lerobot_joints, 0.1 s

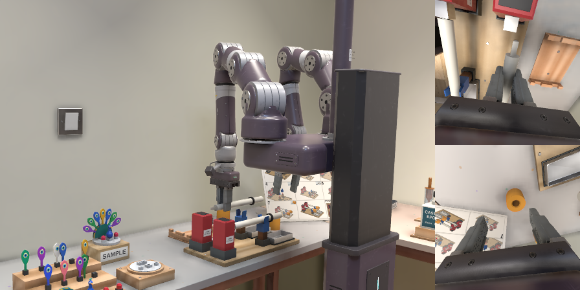R joints 15 37 32 126 -2 -27 -3, 315 -253 156, 20 -4 -98, 17 99 0, 76. L joints -25 54 9 124 1 -6 -66, 325 65 135, 0 0 -100, 100 0 0, 19. Torso joints 851. Base. Camera -815 1225 509, 71 -70 -10, -70 -71 2
{"right_j1.pos": 14.8, "right_j2.pos": 36.6, "right_j3.pos": 32.3, "right_j4.pos": 126.5, "right_j5.pos": -2.0, "right_j6.pos": -27.0, "right_j7.pos": -3.1, "right_grip.pos": 81, "left_j1.pos": -25.1, "left_j2.pos": 53.5, "left_j3.pos": 8.6, "left_j4.pos": 123.9, "left_j5.pos": 0.8, "left_j6.pos": -6.1, "left_j7.pos": -66.0, "left_grip.pos": 20, "t1.pos": 850.6, "forward.pos": 0.0, "left.pos": 0.0, "turn_left.pos": 0.0}

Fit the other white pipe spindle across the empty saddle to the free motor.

{"right_j1.pos": 14.8, "right_j2.pos": 36.6, "right_j3.pos": 32.3, "right_j4.pos": 126.5, "right_j5.pos": -2.0, "right_j6.pos": -27.0, "right_j7.pos": -3.1, "right_grip.pos": 81, "left_j1.pos": -26.3, "left_j2.pos": 54.2, "left_j3.pos": 9.4, "left_j4.pos": 124.4, "left_j5.pos": -1.2, "left_j6.pos": -8.0, "left_j7.pos": -62.9, "left_grip.pos": 0, "t1.pos": 850.6, "forward.pos": 0.0, "left.pos": 0.0, "turn_left.pos": 0.0}
